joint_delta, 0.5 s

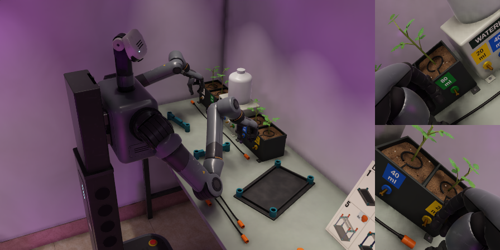R joints 27 24 -34 120 10 -101 49, 542 -94 116, -1 -2 -100, 100 -4 -1, 26, tips 17 25 124, 25 68 124, 6 68 125, -13 40 67. L joints 4 57 5 121 50 -80 23, 536 385 145, -1 1 -100, -100 3 1, 26, tips 16 -26 124, 25 -68 124, 6 -68 125, -13 -41 67. Torso joints 607. Base. Camera -316 -1310 1060, 37 78 -51, 90 -43 -1

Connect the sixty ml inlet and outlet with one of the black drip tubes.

R504499504503503492498501t500500500i500500500m500500500r500500499 L505503503500506494501501t500500500i500500500m500500500r500500500 T482 B500500500
